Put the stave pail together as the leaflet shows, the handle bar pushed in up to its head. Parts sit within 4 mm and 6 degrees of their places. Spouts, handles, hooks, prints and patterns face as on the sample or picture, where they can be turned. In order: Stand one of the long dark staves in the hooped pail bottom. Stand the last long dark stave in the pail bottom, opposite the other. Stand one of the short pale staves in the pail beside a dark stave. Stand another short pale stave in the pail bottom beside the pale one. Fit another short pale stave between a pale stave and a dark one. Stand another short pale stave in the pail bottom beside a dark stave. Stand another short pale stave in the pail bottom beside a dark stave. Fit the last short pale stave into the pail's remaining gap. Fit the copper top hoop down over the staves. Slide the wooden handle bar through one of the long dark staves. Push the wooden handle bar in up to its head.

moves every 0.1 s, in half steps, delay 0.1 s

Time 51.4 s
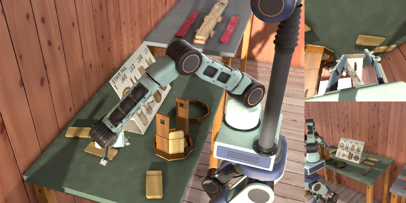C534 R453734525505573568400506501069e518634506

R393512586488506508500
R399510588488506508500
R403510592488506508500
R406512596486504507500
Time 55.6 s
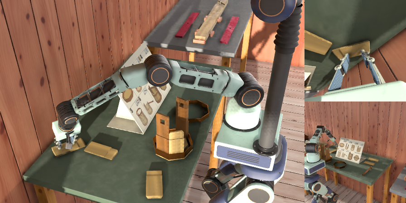C534 R400749542475587543413500450046e497657527

R490510469500478500500
R490510469500480500500
R491510467498480499500
R491510467498480499500
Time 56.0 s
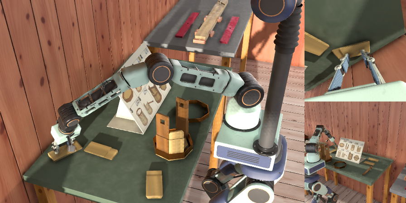C534 R397749536469586539422500438046e498655526

R490510469498480499500
R490510469498480499500
R490510469498478499500
R490510469500480500500
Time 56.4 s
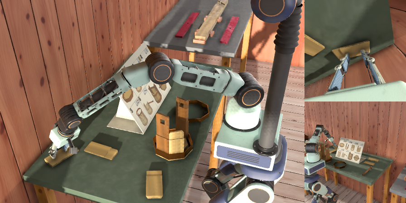C534 R396749530464587535430500428046e499654526

R492510474500484500500
R496508480498488499500
R498500490498492499500
R500494496
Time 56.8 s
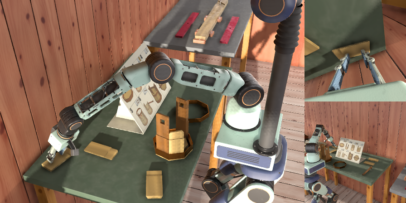C534 R394749524460587530441500419046e499653526

R499492497
hold
hold
hold
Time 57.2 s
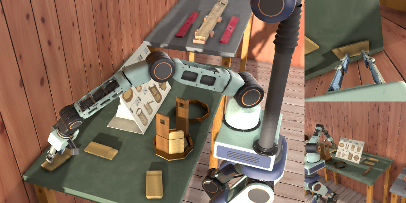C534 R393748524460587529442500418045e499652526

R507484508496510500532
R518470515489520500500
R524464520479532497500
R528470521471542496500
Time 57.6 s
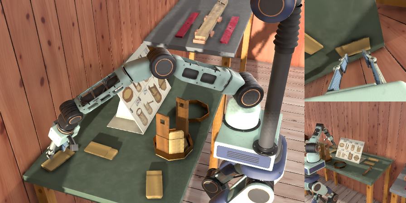C534 R396743526463589528434495425059e500650527

R525478518467544496500
R522482514465544495500
R518490513466542493500
R515492511464540492500
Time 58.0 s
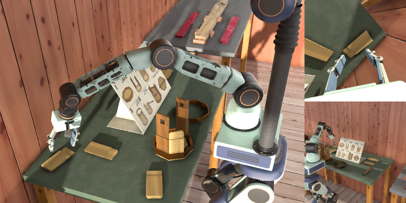C534 R401739530473595515413483454077e502645535

R512494508463540494500
R510498507463542494500e499504550
R508502506464542492500
R505504509464542492500
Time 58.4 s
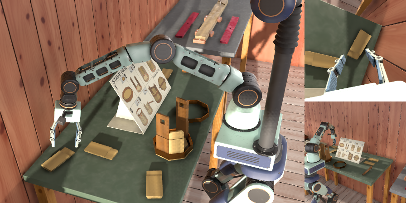C534 R404738531479598496403479489077e502645545

R501504507464540492500
R499506506464540492500
R497510507464542492500
R494512508466542493500
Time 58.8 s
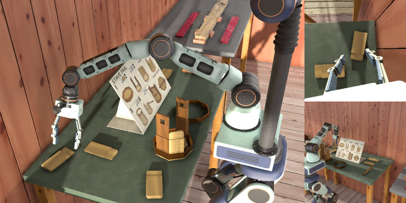C534 R404739533481595476404487524077e502647554

R493516510470540493500
R492518512476536496500
R491520509483528499500
R494518508489520500500
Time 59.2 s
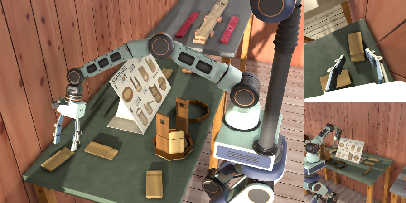C534 R402743535476590463415499553077e502650562

R496512505496510500500
hold
hold
hold
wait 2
